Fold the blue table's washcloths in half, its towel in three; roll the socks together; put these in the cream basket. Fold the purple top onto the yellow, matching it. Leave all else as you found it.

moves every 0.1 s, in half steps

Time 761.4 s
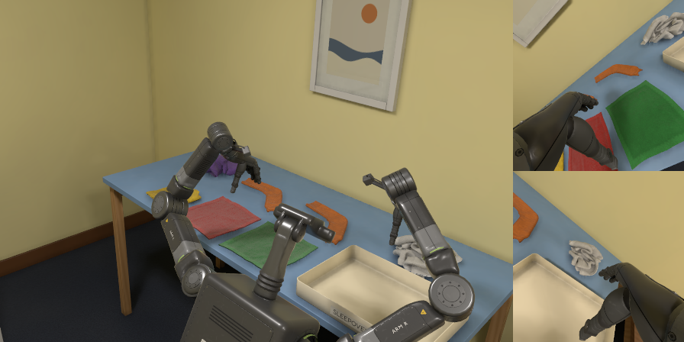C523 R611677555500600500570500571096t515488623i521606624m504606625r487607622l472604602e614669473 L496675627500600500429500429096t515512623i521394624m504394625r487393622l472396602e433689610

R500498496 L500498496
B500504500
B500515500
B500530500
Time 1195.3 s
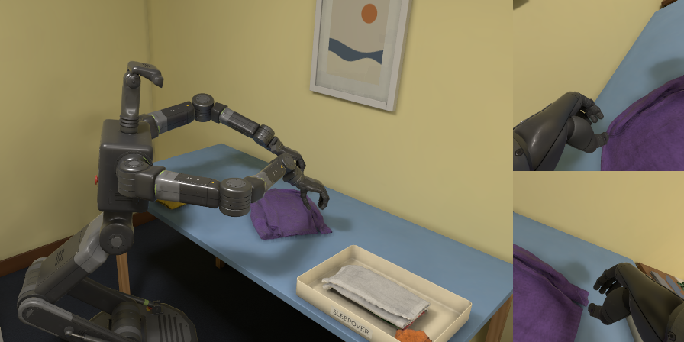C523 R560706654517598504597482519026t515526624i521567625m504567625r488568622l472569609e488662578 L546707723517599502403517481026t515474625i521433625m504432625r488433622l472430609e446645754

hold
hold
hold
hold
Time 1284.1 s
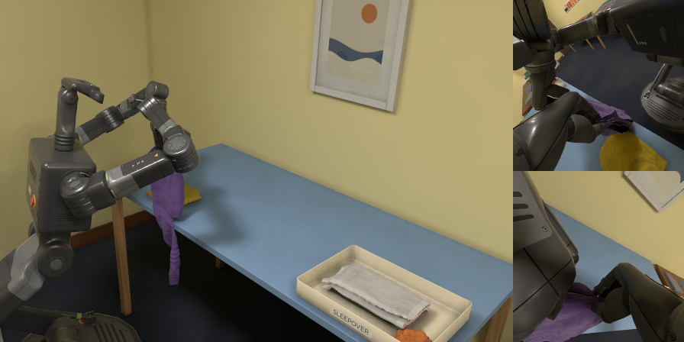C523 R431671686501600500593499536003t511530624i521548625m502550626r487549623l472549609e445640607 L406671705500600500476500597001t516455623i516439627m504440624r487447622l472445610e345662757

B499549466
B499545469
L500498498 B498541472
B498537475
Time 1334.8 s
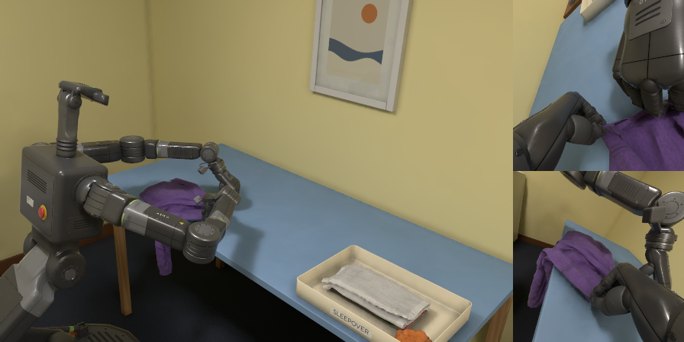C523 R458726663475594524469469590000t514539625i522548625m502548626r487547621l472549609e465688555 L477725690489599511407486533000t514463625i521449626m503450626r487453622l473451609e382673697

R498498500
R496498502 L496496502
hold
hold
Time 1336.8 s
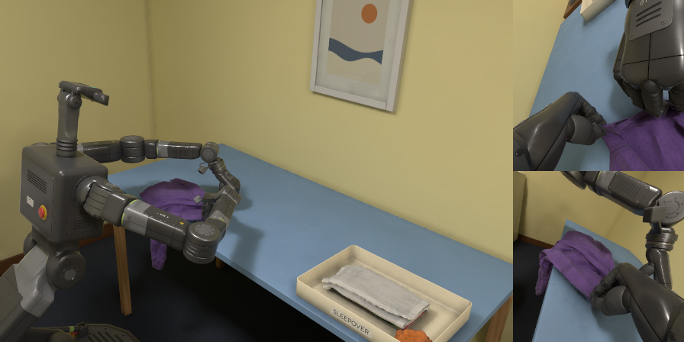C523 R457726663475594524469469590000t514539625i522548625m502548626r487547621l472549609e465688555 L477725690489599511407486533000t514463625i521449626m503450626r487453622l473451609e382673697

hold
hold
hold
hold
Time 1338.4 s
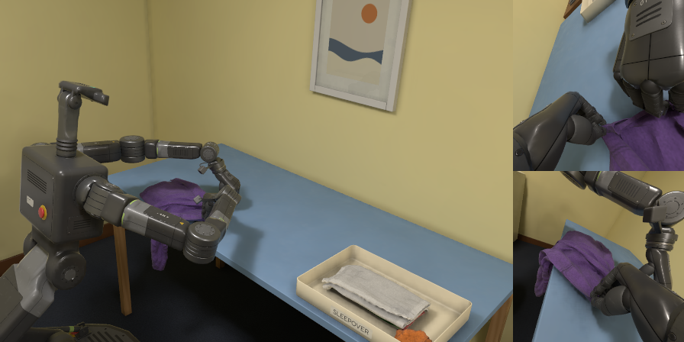C523 R457726663475594524469469590000t514539625i522548625m502548626r487547621l472549609e465688555 L477725690489599511407486533000t514463625i521449626m503450626r487453622l473451609e382673697

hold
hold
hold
R502500494 L500500496
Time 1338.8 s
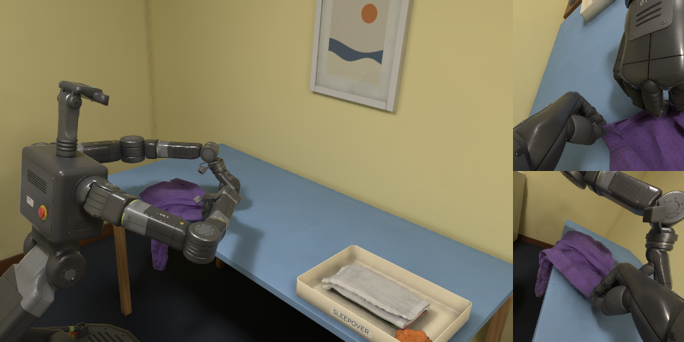C523 R457726663475594524469469590000t514539625i522548625m502548626r487547621l472549609e465688555 L477725690489599511407486533000t514463625i521449626m503450626r487453622l473451609e382673697

R508504490 L504504492498498498500
R510508486 L506508488
R510508488 L506508488
R510506488e500492494 L506508488500498498500
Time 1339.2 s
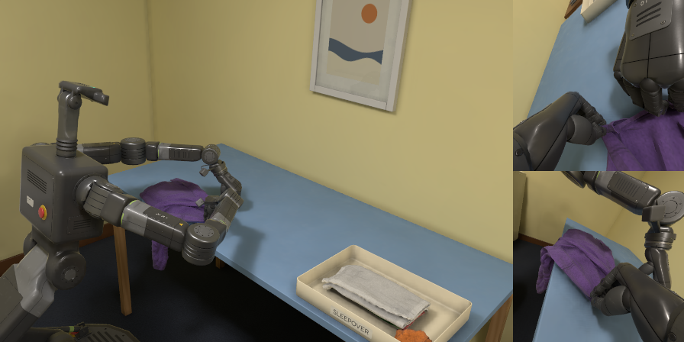C523 R460728661475594524469469590000t514539625i522548625m502548626r487547621l472549609e464688553 L479727688490599510406487532000t514463625i521449626m503450626r487453622l473451609e384674695

R510506488498502500500e500494494 L506508492
L502504494
hold
hold
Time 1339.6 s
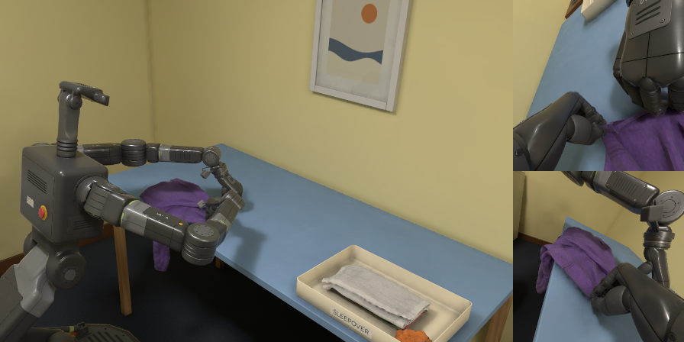C523 R461729659475594524470469590000t514539625i522548625m502548626r487547621l472549609e464687552 L480728687490599510406487531000t514463625i521449626m503450626r487453622l473451609e384674693

hold
L496498500
hold
hold
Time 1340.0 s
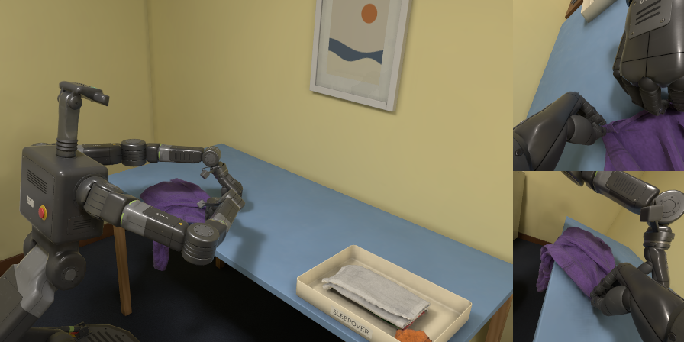C523 R461729659476594524470469590000t514539625i522548625m502548626r487547621l472549609e464687552 L480728687490599510406487531000t514463625i521449626m503450626r487453622l473451609e384674693

hold
hold
hold
L496498500498500500500t505469486i498516493m501508495r500497500l499498501
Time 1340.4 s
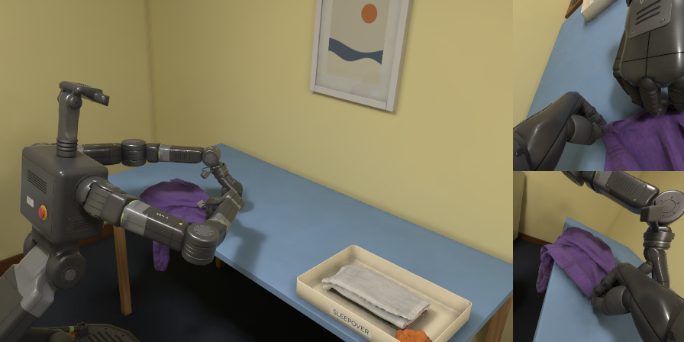C523 R461729659476594524470469590000t514539625i522548625m502548626r487547621l472549609e464687552 L480728687490599510406487531000t514463625i521449626m503450626r487453622l473451609e384674693

Lt503487494i500502498m501497498r500493500l498491501
Lt501505498i499488499m501486500r499483500l499484501
Lt501512500i497484501m501489500r500482500l500483500
Lt501516501i498484500m501486500
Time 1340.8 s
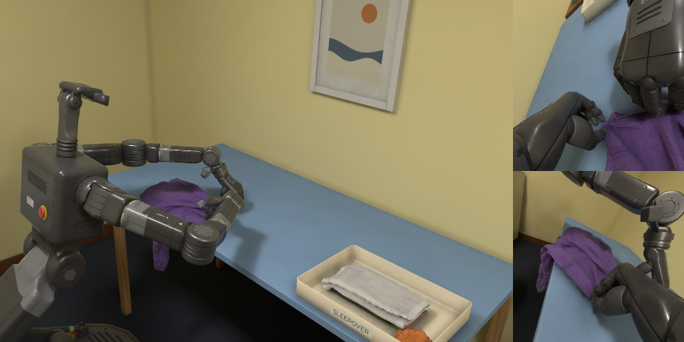C523 R461729659475594524470469590000t514539625i522548625m502548626r487547621l472549609e464687552 L480728687490599509406487532015t515468624i522438626m504438626r487436622l472434610e384675693

L496496500t500510501i499491500m500493500l501494499
Lt500503500i499497499l501497499
hold
Li500501500
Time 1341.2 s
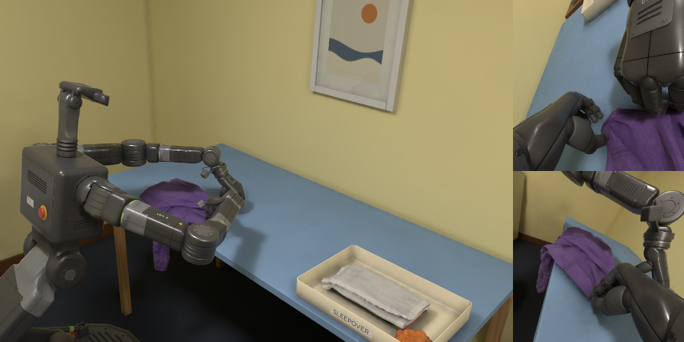C523 R461729659475594524470469590000t514539625i522548625m502548626r487547621l472549609e464687552 L480728687490599509406487532027t515474624i521432625m504432625r487433622l473430609e384675693

hold
hold
hold
hold
L500482498500498498500
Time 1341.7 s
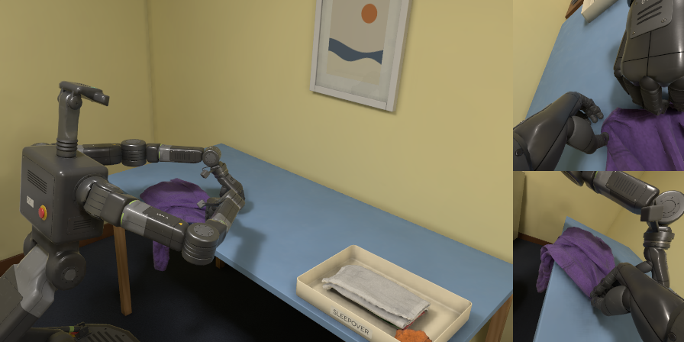C523 R461729659476594524470469590000t514539625i522548625m502548626r487547621l472549609e464687552 L480728687490599509406487532027t515474624i521433625m504432625r487433622l473430609e384675693

L504466496
L508456494498498496500
L506458494498498496500
L506458496498496496500
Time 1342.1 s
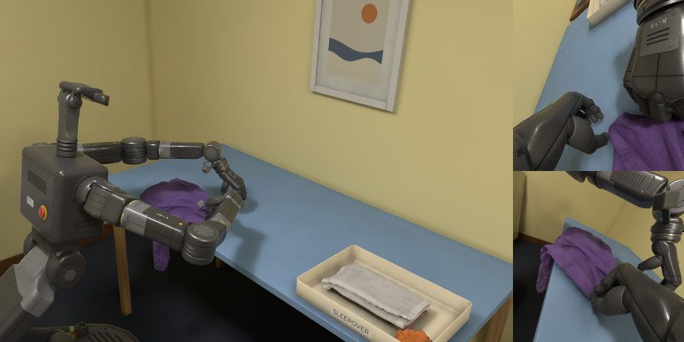C523 R461729659476594524470469590000t514539625i522548625m502548626r487547621l472549609e464687552 L482721686492599508405490530027t515474624i521433625m504432625r487433622l473430609e385671691

L506460496
L504472496
hold
hold
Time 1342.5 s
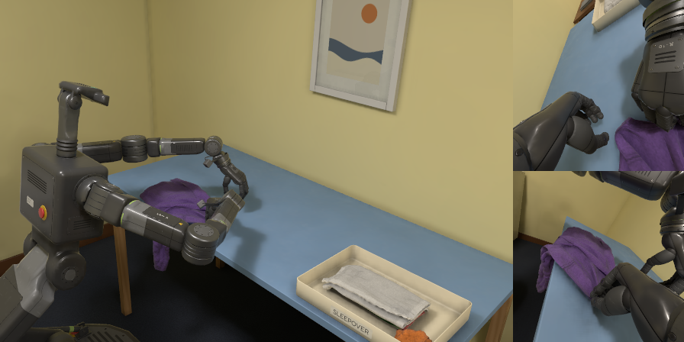C523 R461729659476594524470469590000t514539625i522548625m502548626r487547621l472549609e464687552 L483716685493599508405491529027t515474624i521433625m504432625r487433622l473430609e387669688

R498498500
hold
L494498500
hold
hold
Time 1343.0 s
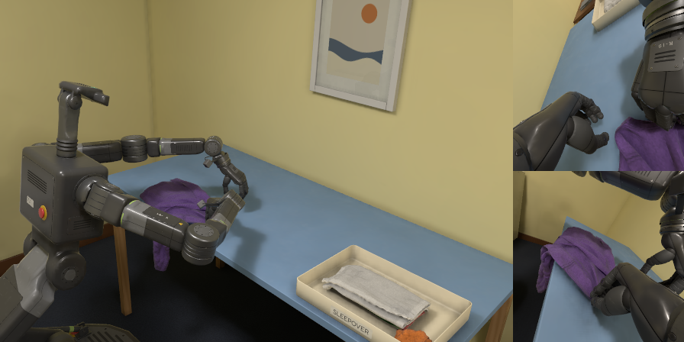C523 R461729659475594524470469590000t514539625i522548625m502548626r487547621l472549609e464687552 L483716686493599508405491529027t515474624i521433625m504432625r487433622l473430609e386669689

hold
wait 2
L474468512498502498500t500502500i500498500m500498500r500498500l500498500e478484548
L450440524496506496500t500507500i500492500m500493500r500492500l500493500e456476590
L430424536496506496500t500513500i500487500m500488500r500487500l500488500e440470606
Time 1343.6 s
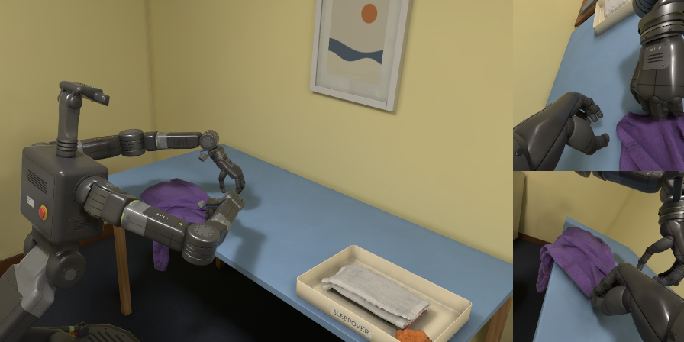C523 R461729659475594524470469590000t514539625i522548625m502548626r487547621l472549609e464687552 L477709688494600507405492531035t515478624i521428625m504428626r487428622l473425609e382666698

L424424532494508496500t500516500i500484500m500485500r500485500l500484500e438480592
L422434528494508496500t500518500i500483500m500484500r500483500l500483498e438488582
L420444526494510496500t500518500i500483500m500482500r500484500l500485496
L416464522496510498500t500515500i500484500m500483500r500483500l500488495
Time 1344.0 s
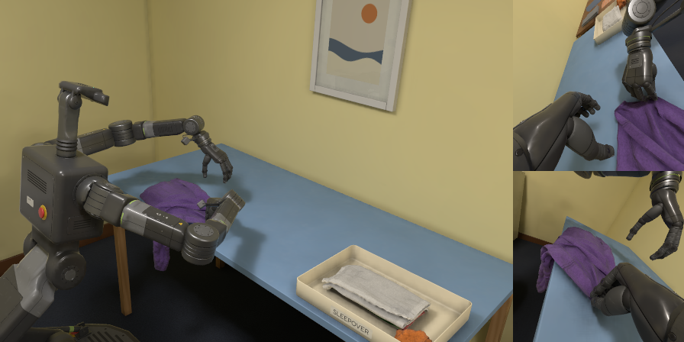C523 R461729659475594524470469590000t514539625i522548625m502548626r487547621l472549609e464687552 L462697694498600504407496537078t515500625i521406626m504407626r487407622l472405607e368663716

L414480520496510498500t500511500
L408494516498510498500
L402498514500512496500
L394498510502512496500e412510554
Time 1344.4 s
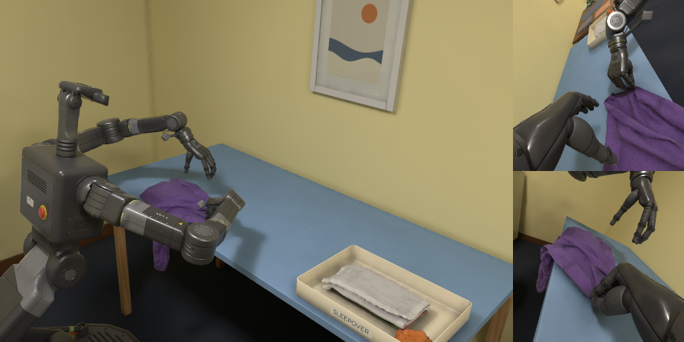C523 R461729659475594524470469590000t514539625i522548625m502548626r487547621l472549609e464687552 L447696697500600504410499543094t515508624i521399625m504399626r487398622l472400604e353665728

L392498506500512498500e410508546
L390498500500512498500e410508540
L390498496500514498500
L394500492502514498500
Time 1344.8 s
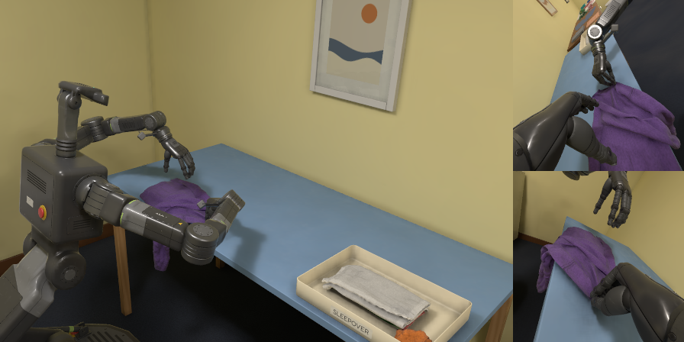C523 R461729659475594524470469590000t514539625i522548625m502548626r487547621l472549609e464687552 L423696697503600504414501551094t515508624i521399625m504399626r487398622l472400604e334667737

L398498488502512498500
L404502480502512498500
L408508474500512498500
L410522468502512498500e428510506
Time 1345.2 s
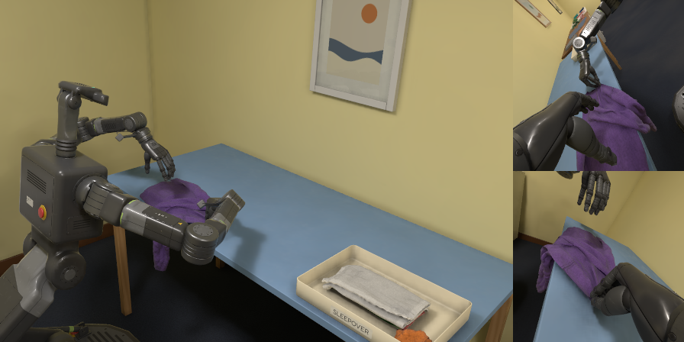C523 R461729659475594524470469590000t514539625i522548625m502548626r487547621l472549609e464687552 L404698693506600506419502558094t515508624i521399625m504399626r487398622l472400604e318670740

L408538464502512500500
L412556464502512500500
L420568464502512500500
L438574470502512498500
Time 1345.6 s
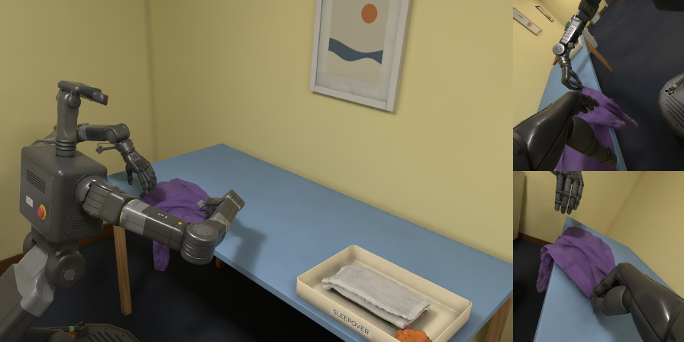C523 R461729659476594524470469590000t514539625i522548625m502548626r487547621l472549609e464687552 L388710686507599507424501565094t515508624i521399625m504399626r487398622l472400604e304674740

L458576476504510498500
L474580484506508496500
L484582488510506492500
L488588492510504490500e480538492
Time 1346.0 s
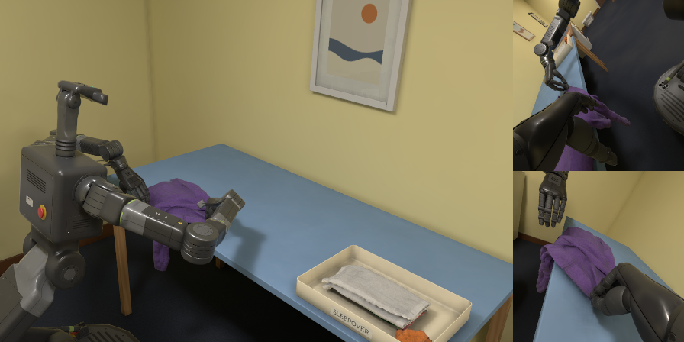C523 R461729659476594524470469590000t514539625i522548625m502548626r487547621l472549609e464687552 L383726683512599512427500569094t515508624i521399625m504399626r487398622l472400604e298682739

L490594492512502490500e484542490
L492602492512502490500e484550488
L494606494512504488500
L496580496
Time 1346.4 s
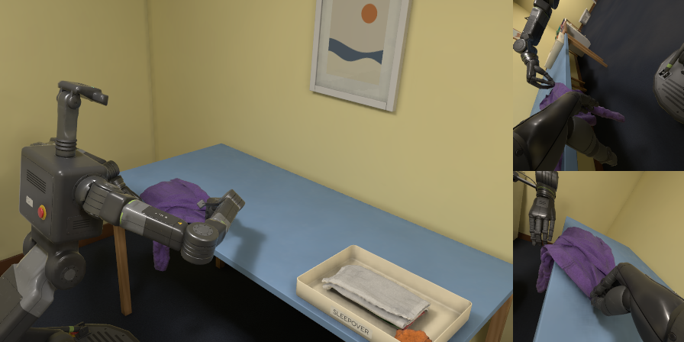C523 R461729659476594524470469590000t514539625i522548625m502548626r487547621l472549609e464687552 L382747682519596519429500570094t515508624i521399625m504399626r487398622l472400604e295692736

L498538498504502496500
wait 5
L500498500
hold
hold
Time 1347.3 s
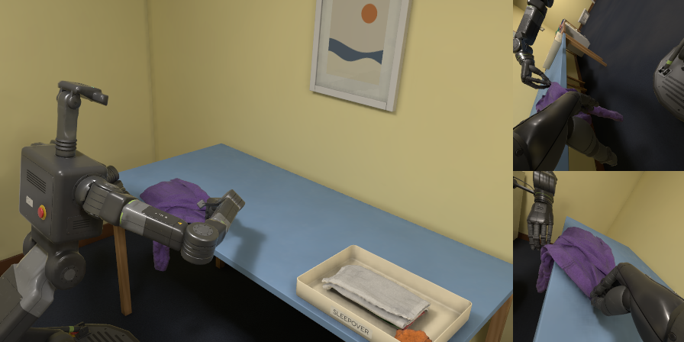C523 R461729659476594524470469590000t514539625i522548625m502548626r487547621l472549609e464687552 L383749682520596520429500570094t515508624i521399625m504399626r487398622l472400604e294694735

hold
L504504494510500490500t500496500i500504500m500503500r500503500l500515505
L510508488518500482500t500490500i500509500m500509500r500508500
L514510482524500476500t500488500i500511500m500511500r500511500
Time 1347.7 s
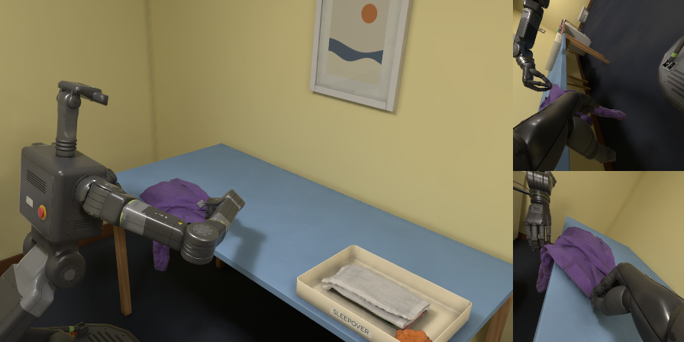C523 R461729659476594524470469590000t514539625i522548625m502548626r487547621l472549609e464687552 L384750681527593527429500570081t515501625i521406626m504405626r487404622l472413609e294697734

L516508482524500474500t500489500i500511500m500511500r500511500
L514510484524500474500t500497500i500500499m500502500r500506500l500499501
L514510484524500476500t500491500i500504500m500502500r500506500l500499500
L514510484526500476500t500499500i500501500m500502500r500501500l500501500
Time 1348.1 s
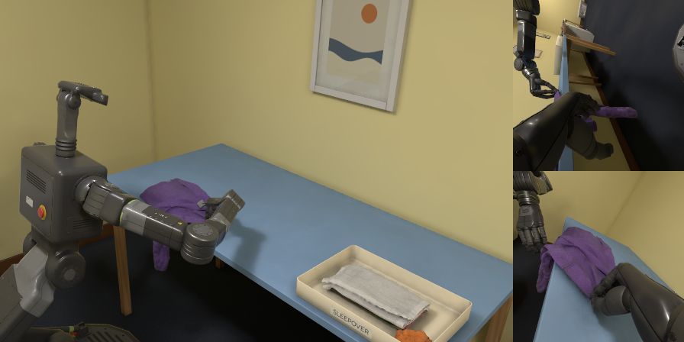C523 R461729659476594524470469590000t514539625i522548625m502548626r487547621l472549609e464687552 L388752678541581541429500570065t515491625i521412625m504411626r487413622l472413609e295707730

L514510484526500476500t500497500i500506500m500505500r500504500
L514510486524500474500t500499500i500504500m500505500
L514510486522500476500t500494500m500501500e500542472
L508506490516500484500t501482498i500508500m500504499
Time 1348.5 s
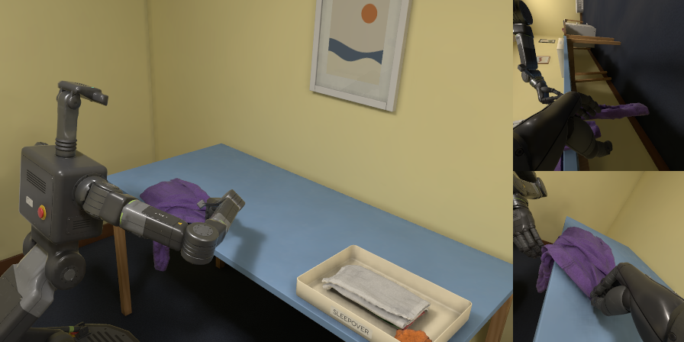C523 R461729659476594524470469590000t514539625i522548625m502548626r487547621l472549609e464687552 L392754676553566553429500570057t515488625i521417625m504415626r487416622l472415609e295717724

Lt500499500i500502500m500501500
L500498500t500505500i500499500m500502500
hold
hold
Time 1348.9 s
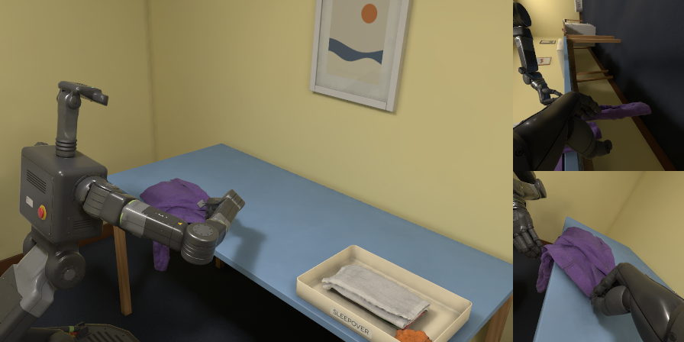C523 R461729659476594524470469590000t514539625i522548625m502548626r487547621l472549609e464687552 L392754676554564554429500570056t515489624i521417625m504417625r487416622l472415609e296719723

L508494506504500496500t500499500i500501500r500503500l500502500
L516492510510500490500t500493500i500504500m500501500
L520492514512500488500t500498500i500502500m500502500r500502500
L520494514512500488500t500496500i500502500
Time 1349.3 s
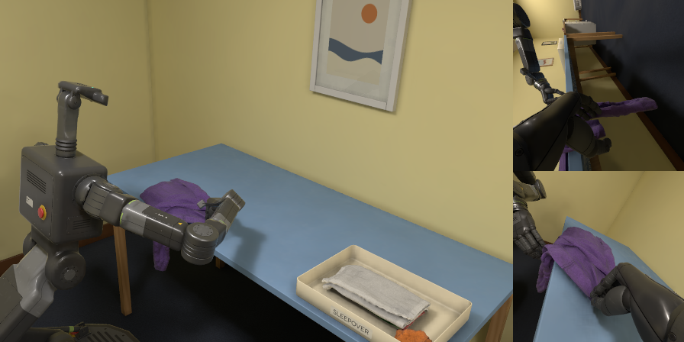C523 R461729659476594524470469590000t514539625i522548625m502548626r487547621l472549609e464687552 L396753678557558558429500570051t515485625i521420625m504418625r487419622l472417609e296719723

L522496516510500490500t500502500i500499500
L520498518508500492500i500499500
L520500520506500494500i500499500
L518498518504500494500
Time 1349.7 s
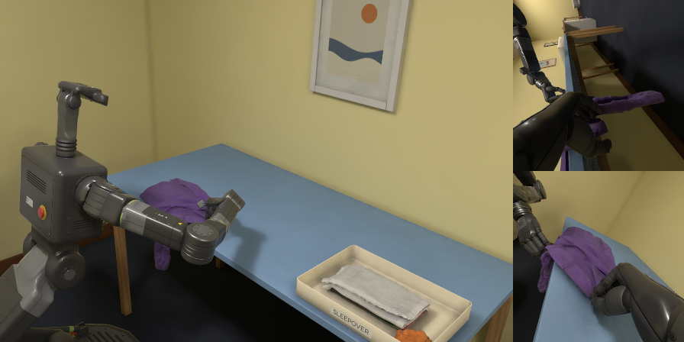C523 R461729659476594524470469590000t514539625i522548625m502548626r487547621l472549609e464687552 L400753682560551561429500570052t515486625i521419625m504419626r487419622l472417609e297720722

L510498512
L502498506502500498500i500501500
L500498504
Ll498501500
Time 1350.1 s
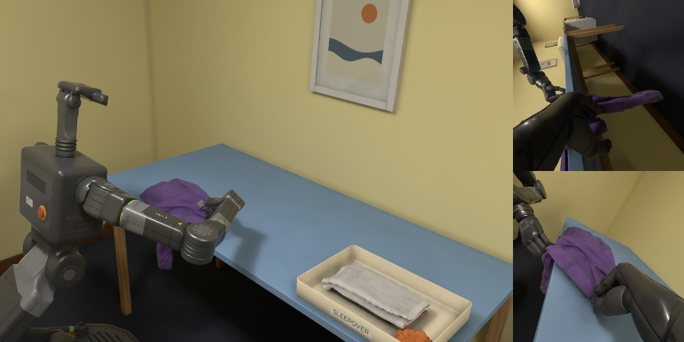C523 R461729659476594524470469590000t514539625i522548625m502548626r487547621l472549609e464687552 L401752683561550562429500571052t515487625i521420625m504419626r487419622l474416609e297720723

hold
Ll497501500
hold
Ll497501501
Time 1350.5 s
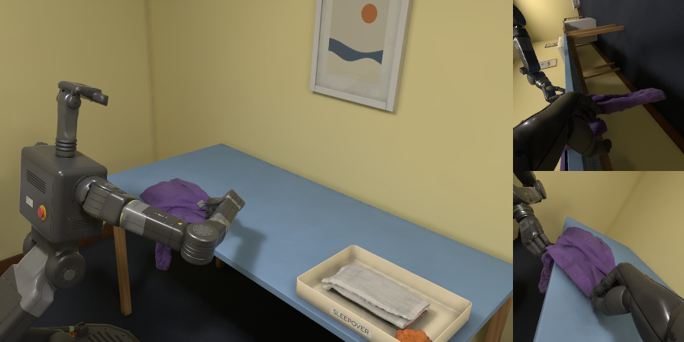C523 R461729659476594524470469590000t514539625i522548625m502548626r487547621l472549609e464687552 L401753683561550562429500571052t515487625i521420625m504419626r487419622l474417609e297720723

Ll497501501
hold
Ll496501500
hold
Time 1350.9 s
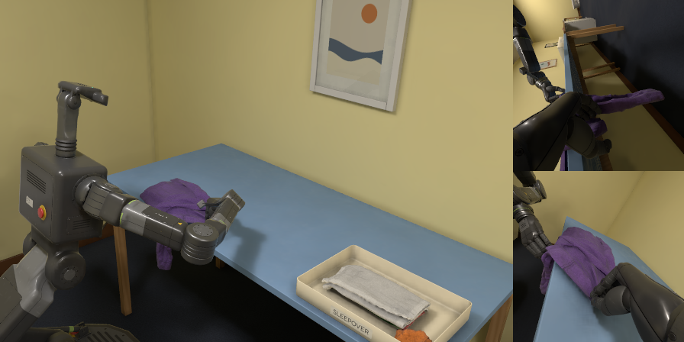C523 R461729659476594524470469590000t514539625i522548625m502548626r487547621l472549609e464687552 L401753683561550562429500571052t515487625i521420625m504419626r487419622l473417609e297720723

hold
hold
Ll496501501
hold
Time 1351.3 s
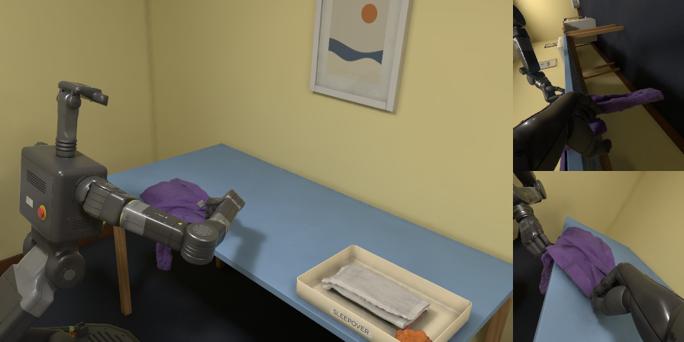C523 R461729659476594524470469590000t514539625i522548625m502548626r487547621l472549609e464687552 L401753683561550562429500571052t515487625i521420625m504419626r487419622l473417609e297720723

hold
hold
hold
hold
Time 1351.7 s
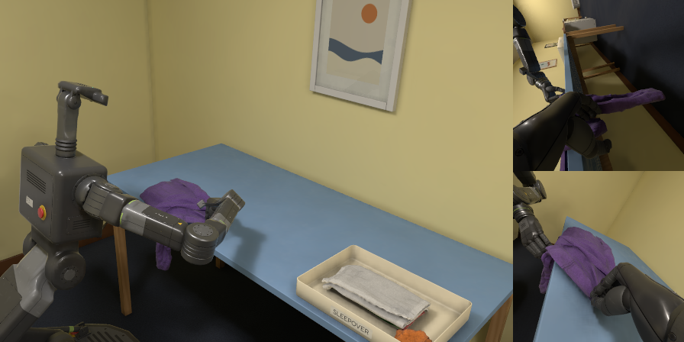C523 R461729659476594524470469590000t514539625i522548625m502548626r487547621l472549609e464687552 L401753683561550561429500571052t515487625i521420625m504419626r487419622l473417610e297720723

hold
hold
hold
Ll495501500
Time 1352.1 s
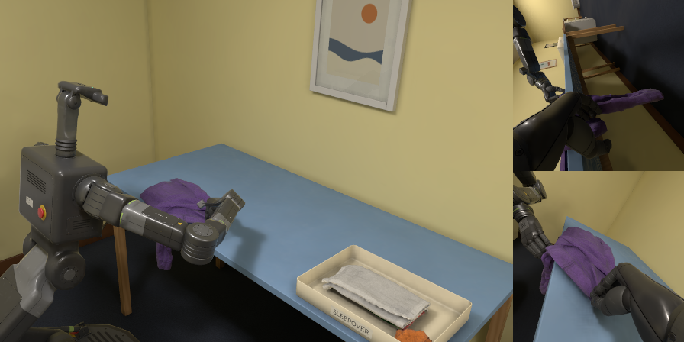C523 R461729659476594524470469590000t514539625i522548625m502548626r487547621l472549609e464687552 L401753683561550561429500571052t515487625i521420625m504419626r487419622l473417610e297720723

hold
hold
hold
Ll496501500
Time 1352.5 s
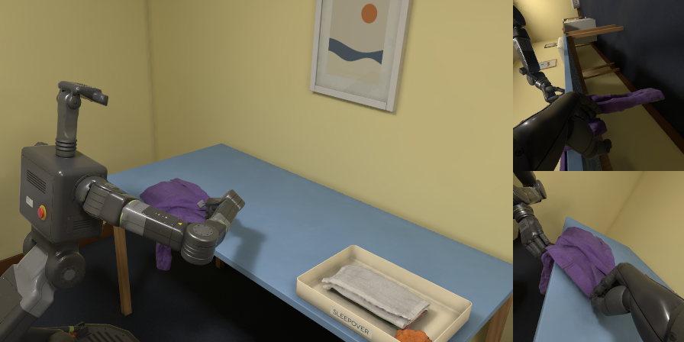C523 R461729659476594524470469590000t514539625i522548625m502548626r487547621l472549609e464687552 L401753683561550562429499571052t515487625i521420625m504419626r487419622l472417609e297720723

hold
hold
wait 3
Lt500497500i500503500m500504500r500504500l497506500
Lt500495500i500505500m500505500r500505500l499507500
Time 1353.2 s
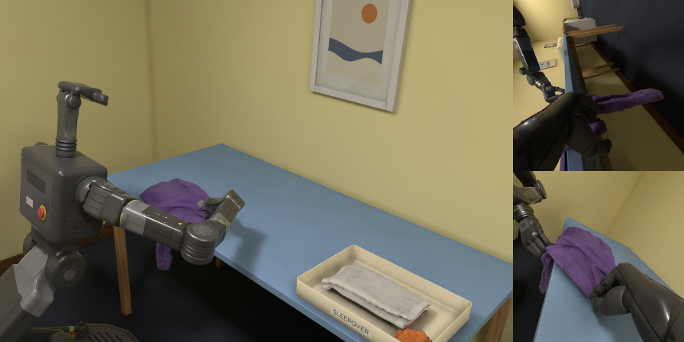C523 R461729659476594524470469590000t514539625i522548625m502548626r487547621l472549609e464687552 L401753683561550562429499571051t515486625i521421626m504420626r487419622l473418609e297720723

Li500505500m500505500r500505500l500507500
Lt500496500i500505500m500505500r500506500l499507500
Lt500496500i500505500m500505500r500506500l498507500
Lt500496500i500506500m500505500r500506500
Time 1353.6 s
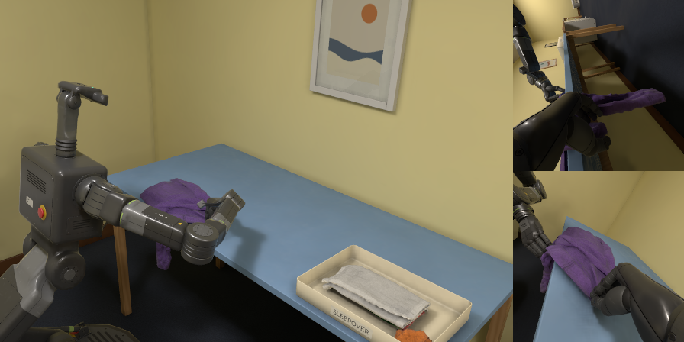C523 R461729659476594524470469590000t514539625i522548625m502548626r487547621l472549609e464687552 L401753683561550562429500570039t515481625i521427626m504427626r487427622l475427609e297720723

Lt500496500i500505500m500505500r500506500l498505500
Lt500495500i500506500m500505500r500506500l498506501
Lt499495500i500506500m500505500r500506500
Lt499495500i500506500m500505500r500506500l498505500
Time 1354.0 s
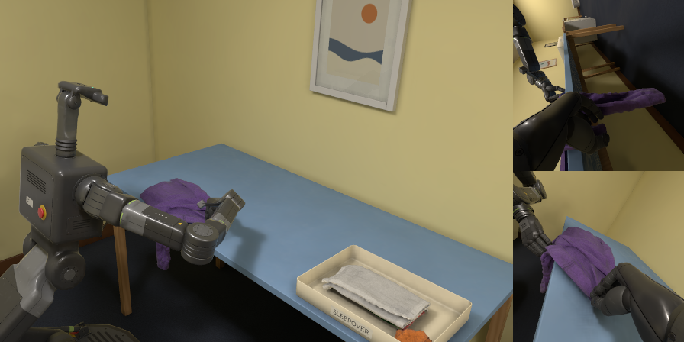C523 R461729659476594524470469590000t514539625i522548625m502548626r487547621l472549609e464687552 L401752683561550562429500570027t515475625i521434626m504433626r487434622l475433609e297720723

Lt500495500i500506500m500505500r500506500l498506500
Lt500495500i500506500m500506500r500506499l498506500
Lt500495500i500506500m500506500r500506499
Lt500494500i500506500m500506500r500506500l498505500
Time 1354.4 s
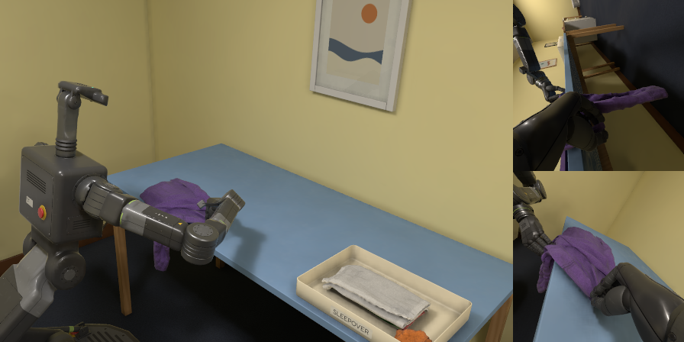C523 R461729659476594524470469590000t514539625i522548625m502548626r487547621l472549609e464687552 L401752683561550562429500570014t515470625i521442626m504440626r487442621l475439609e297720723

Lt500494500i500506500m500506500l497505500
Lt500494500i500506500m500506500r500505500l497505500
Lt500494500i500507499m500506500r500506500l498505500
Lt500494499i500507498m500506499r500506500l498505500
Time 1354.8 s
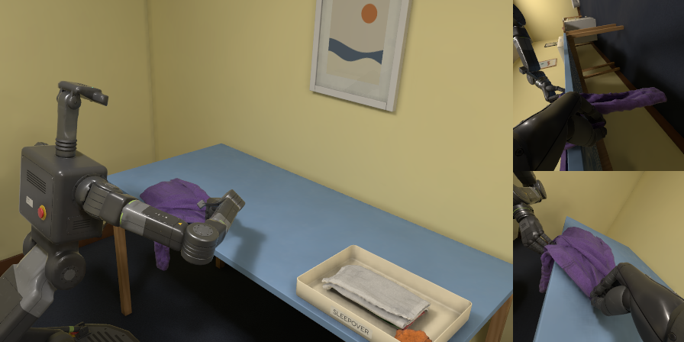C523 R461729659476594524470469590000t514539625i522548625m502548626r487547621l472549609e464687552 L401753683561550562429500570001t515463625i521448626m504447626r487448622l475444609e297720723

Lt500493499m500506499r500505500l498505500
Li500503499m500501499l497505500
Lt501483495i499509497m500504498
Lt503472488i498516493m501507496
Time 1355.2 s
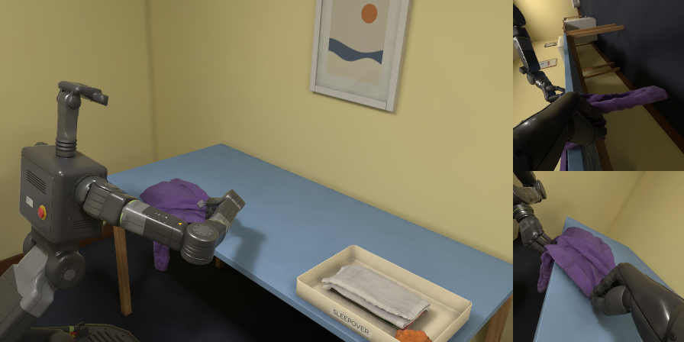C523 R461729659476594524470469590000t514539625i522548625m502548626r487547621l472549609e464687552 L401752683561550562429500570000t515462625i522448626m504449626r487453622l475450609e297720723

Lt504466483i497521491m501510495
hold
L498496502
hold
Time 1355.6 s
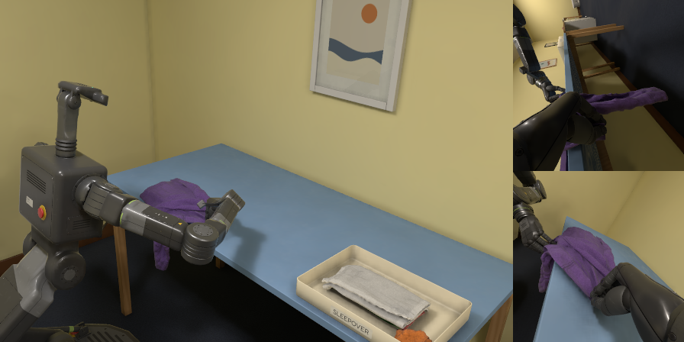C523 R461729659476594524470469590000t514539625i522548625m502548626r487547621l472549609e464687552 L401752683561550562429500570000t515461625i522449626m505450625r487453622l475451609e297720723

hold
hold
L496498502498500500500
L496496502
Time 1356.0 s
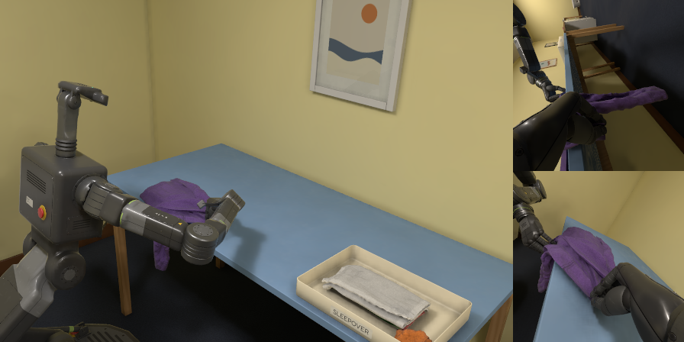C523 R461729659476594524470469590000t514539625i522548625m502548626r487547621l472549609e464687552 L401752683561550562429500570000t515461625i522449626m505450625r487453622l475451609e297720723

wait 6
L498498502
hold
hold
hold
L488492494492500508500
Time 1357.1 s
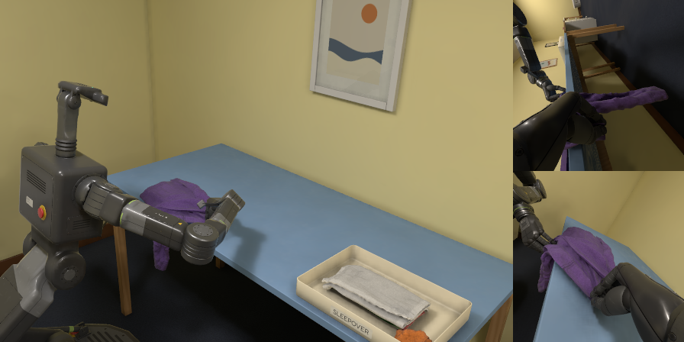C523 R461729659476594524470469590000t514539625i522548625m502548626r487547621l472549609e464687552 L400752683561551561429500570000t515461625i522449626m505450625r487453622l475451609e296719723

L480488486484500516500
L476484482478500522500
L478482484478500522500e518470524
L480478486478500522500
